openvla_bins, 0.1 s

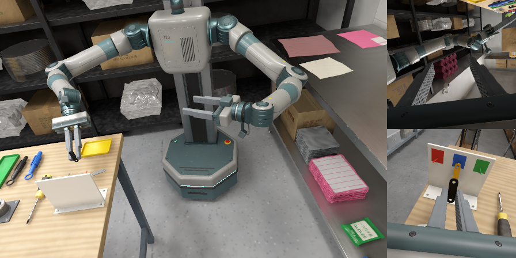R -431 100 944, 26 88 -40, -96 24 -11, 15. L -7 -87 950, -87 -16 46, -46 60 -65, 70. Base. Camera 736, -12 -77 -63

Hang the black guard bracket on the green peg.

122 135 124 128 131 131 0 128 128 128 128 128 128 140 128 128 128
